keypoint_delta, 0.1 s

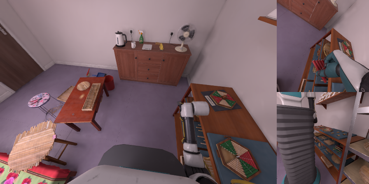R 364 634 316, 2 98 -18, 48 15 87, 0, tips 20 27 128, 20 41 64, 6 36 73, -13 107 121, -19 34 63. Base. Camera 1559, 0 75 66, 100 0 0

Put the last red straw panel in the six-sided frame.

R500499500t498507499i500500500m500499501r501493502l500500499 B525509449
